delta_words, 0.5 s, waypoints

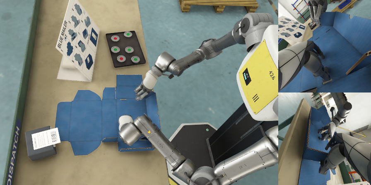R 118 1083 676, -53 84 -9, -29 -28 -91, 28, tips 15 20 122, 17 81 123, 7 47 80, -11 44 71. L 67 1138 495, -1 100 -1, 15 -1 -99, 21, tips 15 -22 119, 18 -72 120, 7 -47 79, -11 -44 70. Base. Camera 1141, 10 84 54, 99 -11 0

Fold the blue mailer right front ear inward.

R right 28 down 17 near 66 tipaway 10 ccw 17 tipleft 1 close 2t500502500i500500500m500500500r500500500 L right 1 down 15 away 1 tipaway 0 open 5t499500503i498491504m500500500r500500500 B500500500
